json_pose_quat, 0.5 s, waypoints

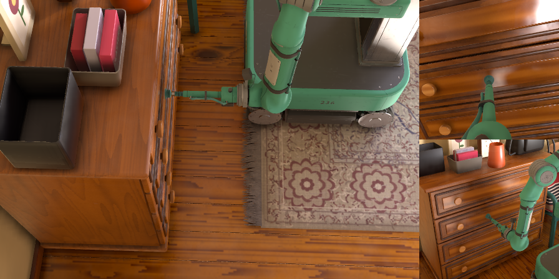R 520 385 59, 100 1 0, 1 -100 0, 40. Camera 369 1162 1446, 1 -42 -91, -100 -3 0
{"arm": {"position": [0.520, 0.385, 0.059], "rotation": [0.005, -0.707, -0.003, -0.707], "gripper": 0.040}}

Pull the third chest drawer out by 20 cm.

{"arm": {"position": [0.530, 0.385, 0.059], "rotation": [0.005, -0.708, -0.004, -0.706]}}
